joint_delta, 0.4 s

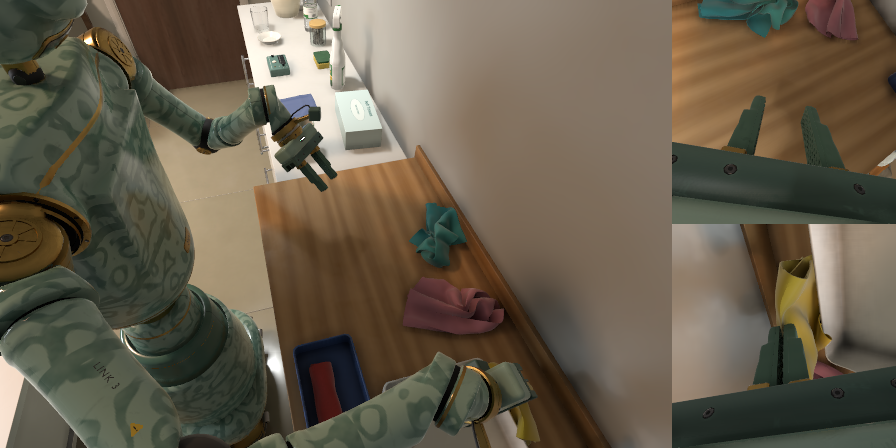R joints 74 57 -79 72 75 -42 123, 671 -433 138, 71 2 -70, -70 -3 -71, 2. L joints 28 21 -28 127 65 -105 42, 470 82 165, 53 -46 -71, -62 -79 4, 37. Torso joints 357. Base. Camera 371 -551 767, 12 63 -77, 98 -20 -1

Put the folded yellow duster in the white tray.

R475556477586435530572499 L545452468416454472536500 B500500500
